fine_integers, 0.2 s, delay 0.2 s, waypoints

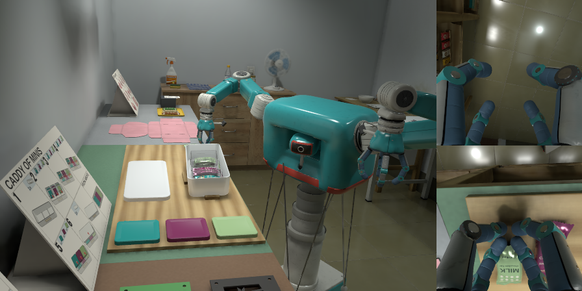R 229 -487 808, 1 0 -100, 96 28 1, 11, tips 0 -13 122, 13 0 122, 0 11 122, -13 0 122. L 334 443 990, 0 0 -100, -85 -52 0, 57, tips 0 35 123, 35 0 123, 0 -35 123, -35 0 123. Base. Camera 1209 865 1323, -59 -75 -30, -80 60 5
22908,-48696,80813,18767,25149,72,1082,0,-1278,12174,1299,0,12154,0,1144,12156,-1316,0,12160,33439,44319,98983,27384,-15340,-48,5658,0,3491,12310,3497,0,12302,0,-3506,12291,-3526,0,12335,0,0,0

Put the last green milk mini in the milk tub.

25928,-50208,80518,18859,25081,-36,1551,0,-1463,12290,1433,0,12322,0,1479,12327,-1451,0,12328,33491,44322,98954,27384,-15434,-30,5653,0,3438,12309,3509,0,12298,0,-3549,12369,-3493,0,12330,-29,-3,4
